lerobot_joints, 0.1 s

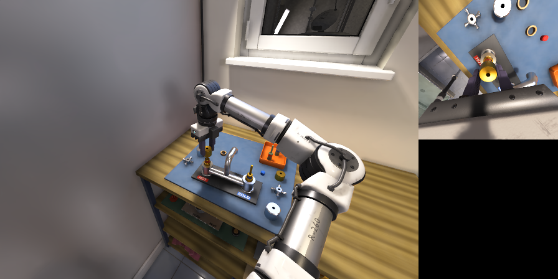R joints 34 102 -75 99 -76 102 -168, 712 146 144, 0 1 -100, 83 -55 0, 35. Torso joints 498. Base. Camera 255 22 527, 79 20 -58, 25 -97 0
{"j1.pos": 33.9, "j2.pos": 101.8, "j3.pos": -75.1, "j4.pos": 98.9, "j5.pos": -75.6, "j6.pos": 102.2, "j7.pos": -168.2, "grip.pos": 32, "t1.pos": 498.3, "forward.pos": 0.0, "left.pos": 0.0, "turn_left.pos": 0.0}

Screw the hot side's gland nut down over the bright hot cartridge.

{"j1.pos": 33.9, "j2.pos": 101.4, "j3.pos": -75.5, "j4.pos": 99.3, "j5.pos": -76.0, "j6.pos": 101.8, "j7.pos": -167.9, "grip.pos": 0, "t1.pos": 498.3, "forward.pos": -0.1, "left.pos": 0.0, "turn_left.pos": 0.0}
